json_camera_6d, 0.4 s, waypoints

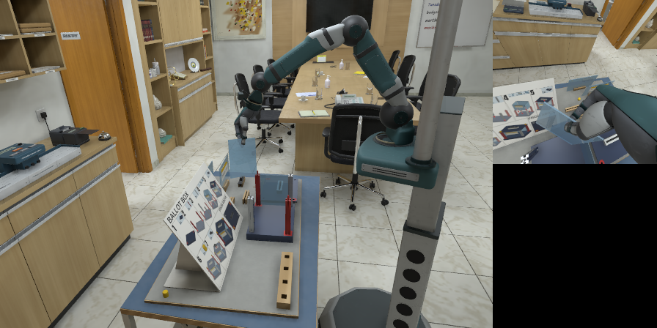R -17 -86 1274, 0 99 -11, -52 9 85, 0, tips 15 39 124, 16 54 125, 6 44 70. Base. Camera 807, -4 -91 -41
{"arm": {"position": [-0.017, -0.086, 1.274], "rotation": [-0.856, -0.053, -0.515, -0.517, 0.095, 0.850], "gripper": 0.000, "thumb": [0.015, 0.039, 0.124], "index": [0.016, 0.054, 0.125], "middle": [0.006, 0.044, 0.070]}, "base": [0.000, 0.000, 0.000]}

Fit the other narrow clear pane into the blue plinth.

{"arm": {"position": [0.016, -0.075, 1.245], "rotation": [-0.984, -0.164, -0.072, -0.105, 0.202, 0.974], "gripper": 0.000, "thumb": [0.016, 0.041, 0.124], "index": [0.016, 0.051, 0.125], "middle": [0.006, 0.044, 0.070]}, "base": [0.000, 0.000, 0.000]}
